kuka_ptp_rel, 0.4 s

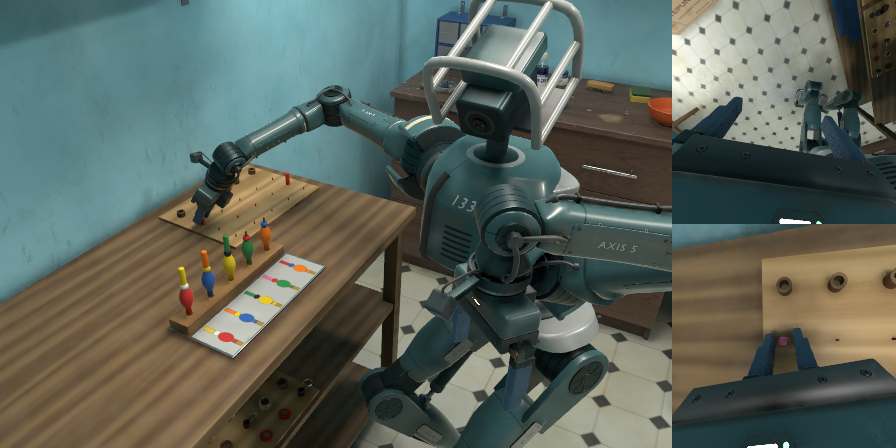R joints 107 73 -119 92 -114 63 69, 517 -527 34, 37 -33 -87, -67 -74 0, 26. L joints 25 126 1 117 133 -98 23, 270 379 281, 0 0 -100, 0 -100 0, 110. Torso joints 244. Base. Camera 611 828 822, -27 -80 -53, -94 33 -2

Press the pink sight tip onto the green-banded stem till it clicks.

R: PTP_REL {A1 -0.23, A2 -0.09, A3 -0.06, A4 -0.31, A5 0.05, A6 -0.36, A7 -0.12}
R: GRIP(0.0)
L: PTP_REL {A1 -0.06, A2 0.02, A3 0.04, A4 -0.02, A5 0.01, A6 0.01, A7 0.00}
